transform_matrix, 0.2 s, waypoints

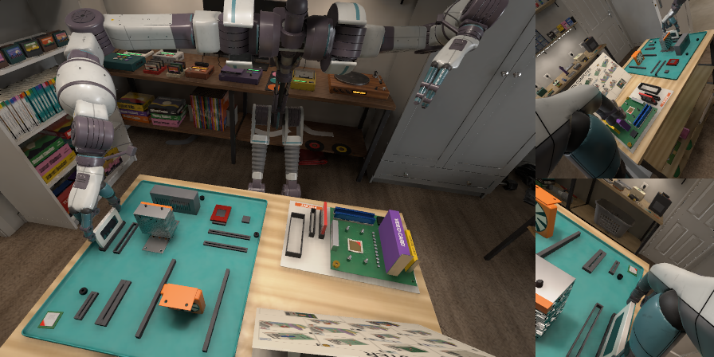R 632 -554 82, 0 0 -100, 98 -19 0, 64, tips 22 -2 154, 21 113 155, 9 54 85. L 331 429 385, 0 0 -100, -77 64 0, 119, tips 21 12 152, 34 -127 155, 9 -129 155. Base. Camera 1100 -128 694, -74 6 -67, 3 100 7
right matrix: 0.186 0.983 0.001 0.632 0.983 -0.186 0.002 -0.554 0.002 0.000 -1.000 0.082; gripper: 0.064; thumb: 0.022 -0.002 0.154; index: 0.021 0.113 0.155; middle: 0.009 0.054 0.085
left matrix: -0.642 -0.767 0.002 0.331 -0.767 0.642 -0.004 0.429 0.001 -0.004 -1.000 0.385; gripper: 0.119; thumb: 0.021 0.012 0.152; index: 0.034 -0.127 0.155; middle: 0.009 -0.129 0.155
base: 0.000 0.000 0.000

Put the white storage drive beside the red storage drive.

right matrix: 0.185 0.983 0.000 0.632 0.983 -0.185 0.002 -0.554 0.002 0.000 -1.000 0.090; gripper: 0.049; thumb: 0.021 0.019 0.155; index: 0.022 0.093 0.156; middle: 0.009 0.054 0.082
left matrix: -0.643 -0.765 0.003 0.331 -0.765 0.643 -0.005 0.429 0.002 -0.006 -1.000 0.385; thumb: 0.022 0.012 0.153; index: 0.034 -0.128 0.155
